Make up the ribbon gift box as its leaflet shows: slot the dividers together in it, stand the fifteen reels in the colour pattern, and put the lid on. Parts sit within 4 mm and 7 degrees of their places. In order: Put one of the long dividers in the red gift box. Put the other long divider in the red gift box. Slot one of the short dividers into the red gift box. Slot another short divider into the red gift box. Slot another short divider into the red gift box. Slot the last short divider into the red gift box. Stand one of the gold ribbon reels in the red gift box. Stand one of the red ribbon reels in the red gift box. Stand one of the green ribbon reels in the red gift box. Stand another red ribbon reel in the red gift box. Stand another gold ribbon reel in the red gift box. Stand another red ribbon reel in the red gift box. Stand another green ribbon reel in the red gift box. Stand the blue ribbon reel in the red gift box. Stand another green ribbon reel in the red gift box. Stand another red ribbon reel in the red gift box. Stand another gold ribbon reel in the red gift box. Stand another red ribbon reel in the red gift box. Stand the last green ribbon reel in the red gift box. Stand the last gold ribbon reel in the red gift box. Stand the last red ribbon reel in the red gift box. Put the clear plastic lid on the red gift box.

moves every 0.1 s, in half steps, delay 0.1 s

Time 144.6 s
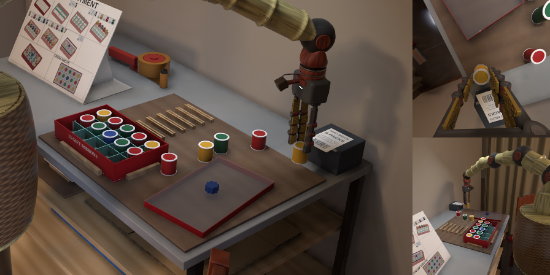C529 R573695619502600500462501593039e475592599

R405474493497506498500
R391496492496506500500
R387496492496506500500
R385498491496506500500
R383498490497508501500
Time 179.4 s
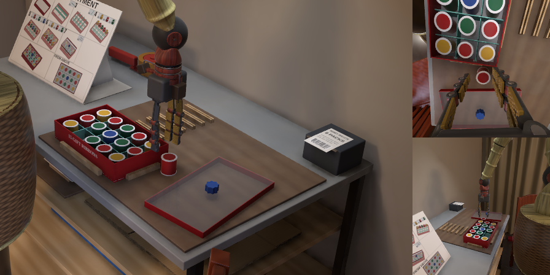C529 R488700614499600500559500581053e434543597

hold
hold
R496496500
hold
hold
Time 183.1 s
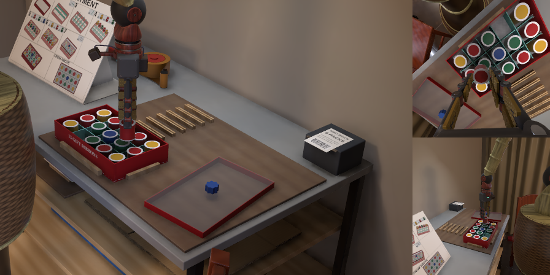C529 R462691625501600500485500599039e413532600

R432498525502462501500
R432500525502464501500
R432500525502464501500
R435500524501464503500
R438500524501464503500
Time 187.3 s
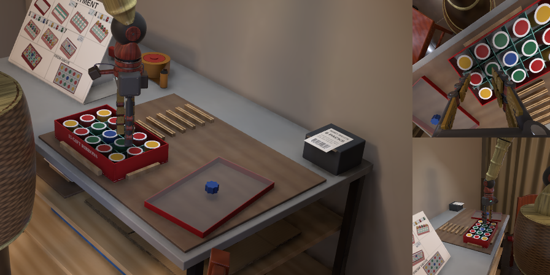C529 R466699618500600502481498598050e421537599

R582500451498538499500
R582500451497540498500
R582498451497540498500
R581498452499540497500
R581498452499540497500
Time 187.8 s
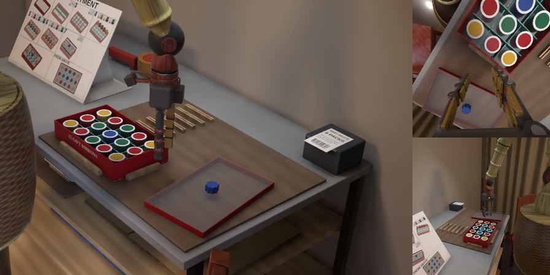C529 R489700605500600501517499599050e432542593

R579498451498540499500
R581498452498538499500
R579498451498538499500
R576498454499538497500
R561498464499530497500
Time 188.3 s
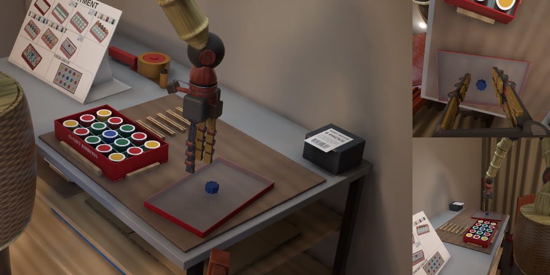C529 R511700592500600501551500586050e444549586

R540498475499520497500
R519496488499510497500
hold
hold
hold
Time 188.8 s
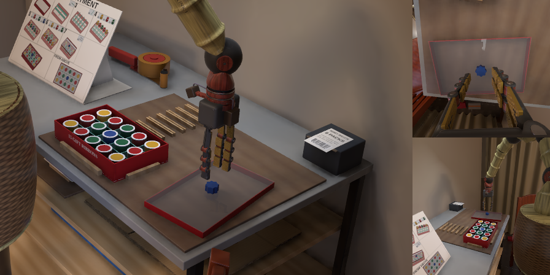C529 R519701588501600501562499579050e449552583

R498496499500500500500
R498506499
R497524501
R496538500
R496540500
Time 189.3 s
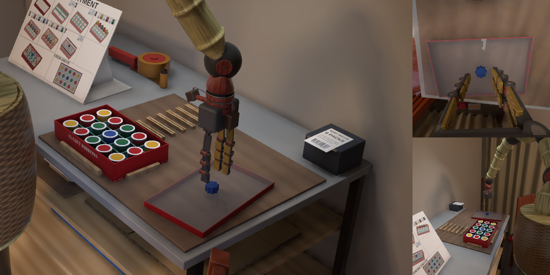C529 R519704588500600501562499579050e450554583

R498532499498500499465
R496524500
R496512500501500498500
hold
hold
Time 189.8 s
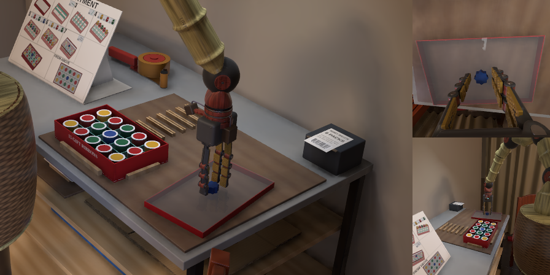C529 R518712588501600500562499578047e453560583

hold
hold
hold
hold
hold
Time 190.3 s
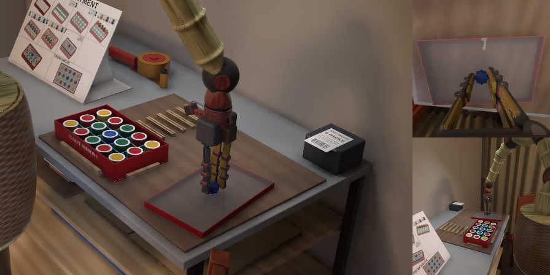C529 R518712587501600500562499579031e453560583

R497468501
R497438501
R489416507500496500500
R473418514499490502500
R458444529499478502500
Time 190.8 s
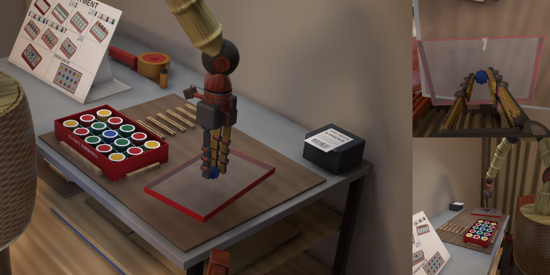C529 R517699589501600500560499580031e448552583

R442474540499468502500
R435494548500462500500
R436496546502462501500
R434498545501462503500
R433498544501462503500
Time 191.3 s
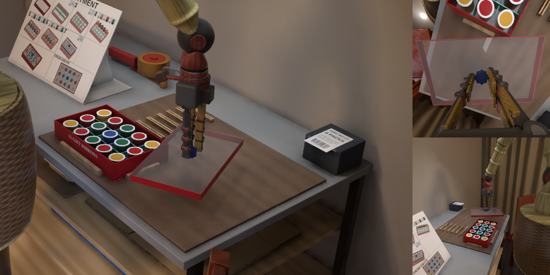C529 R502695600501600500533500594031e438543588

R433498547500462500500
R433498547500462500500
R434498545502462501500
R436498546502462501500
R436500546502462501500
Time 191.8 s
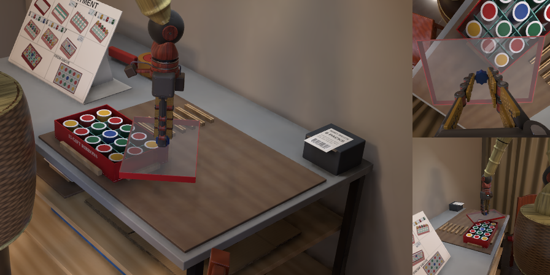C529 R485695612501600500498500600031e430539595

R434500545502462501500
R434498545502462501500
R434498545500462500500
R433498547499462502500
R433498547501462503500
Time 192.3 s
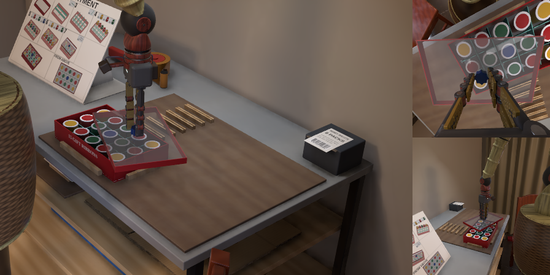C529 R468696625501600500463501593031e422536601

R436498546502462501500
R440500544502462501500
R448498537502468501500
R462498526502478501500
R479498513502488501500
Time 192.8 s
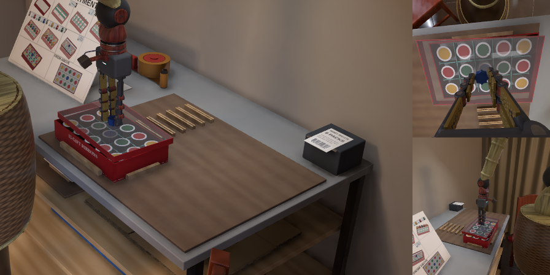C529 R453696636501600500435501576031e414534608

hold
hold
hold
R501496498
hold
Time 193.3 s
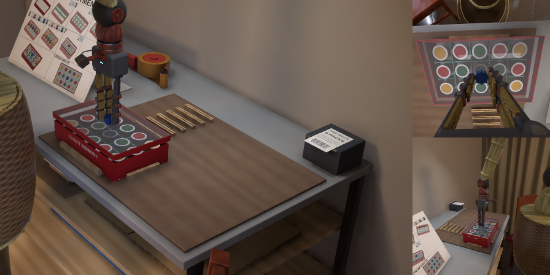C529 R451696638501600500433500574031e413534609

hold
R500496500
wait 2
R499496497
hold
R498498499497500501500
R500500500494500503500
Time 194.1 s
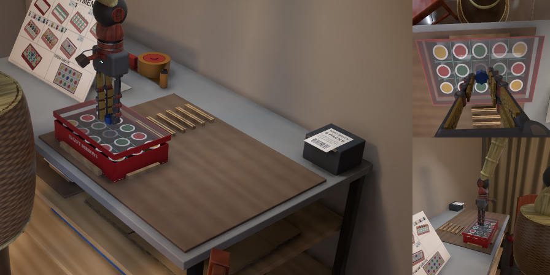C529 R451696638501600500433500574031e413534609

R500502500493498505500
R500506500
R499504497
R499500490
R498500487503500499500
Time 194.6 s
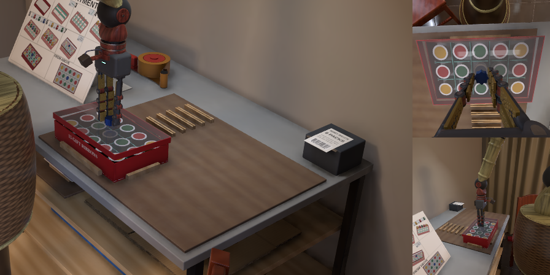C529 R451698638498600496432501574031e415536611

R496504491506500497500
R499508495506500497500
R499512497
R500512500500500500500
R499512502
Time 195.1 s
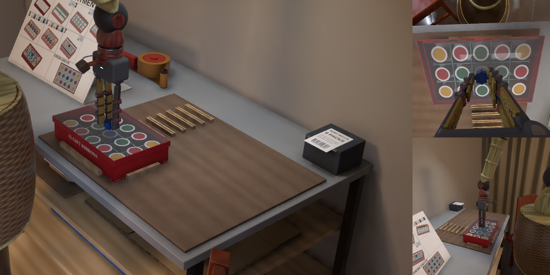C529 R451700636499600500432499574031e415536610

R500508500
R498506499
hold
hold
R499500497500500500519
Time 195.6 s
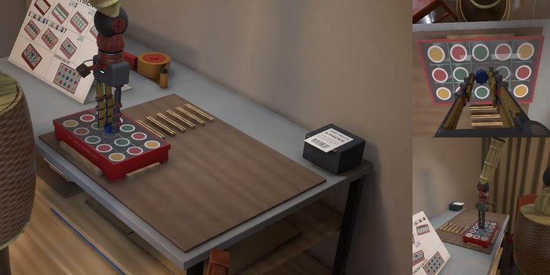C529 R451702637500600500432500574031e417538611

hold
hold
hold
hold
R498498499
hold
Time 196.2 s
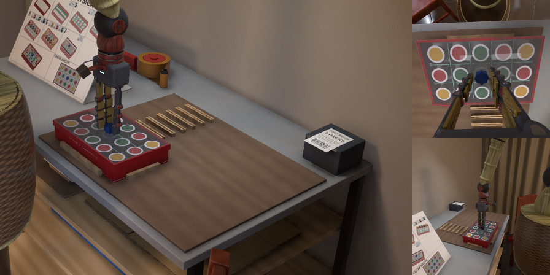C529 R451703637499600500432500574042e417538611

hold
R499492497
R499470497
R498440499
R500416500
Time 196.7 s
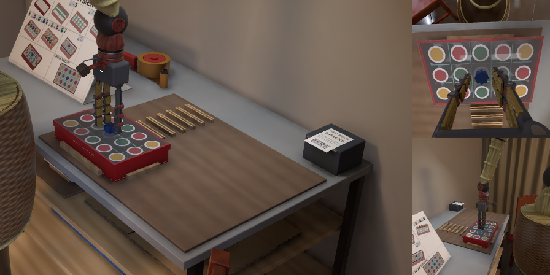C529 R451701637499600500432500574050e415537610

R498408499
R501422498
R501446498
R498474499
R500490500
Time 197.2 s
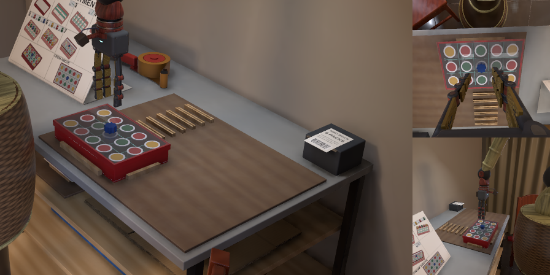C529 R451681637500600500432500574050e405525602

hold
hold
hold
hold
R498498496
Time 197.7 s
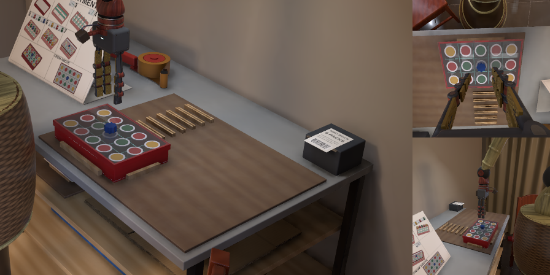C529 R451680637500600500432500574050e404524602

hold
hold
hold
hold
hold
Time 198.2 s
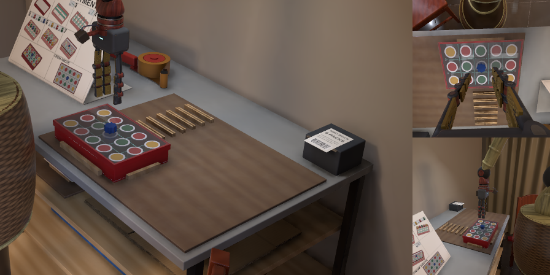C529 R451680637500600500432500574050e404524602

hold
hold
hold
hold
hold
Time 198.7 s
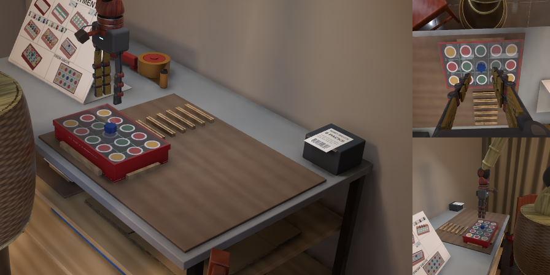C529 R451680637500600500432500574050e404524602

done
